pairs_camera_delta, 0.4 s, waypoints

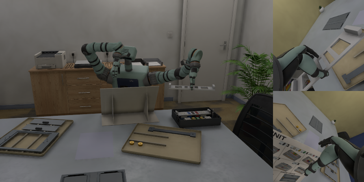R -138 -119 1627, 0 95 31, -21 31 -93, 81, tips 13 -10 103, 18 89 104, 3 90 105. L 332 -26 1379, 0 95 32, 19 -31 93, 34, tips 13 -7 105, 12 -70 105, 5 -38 53. Base. Camera 742, 0 -95 -31

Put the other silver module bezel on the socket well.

R: position x=+0 y=+0 z=+0 rotation rx=-0.1 ry=+0.0 rz=+0.0 | L: position x=+0 y=-1 z=+0 grip=-15 thumb thumb_x=+1 thumb_y=-19 thumb_z=-2 index index_x=+2 index_y=+19 index_z=-2 middle middle_x=+0 middle_y=+0 middle_z=+0 | base forward=+6 left=-71 turn_left=+12.3
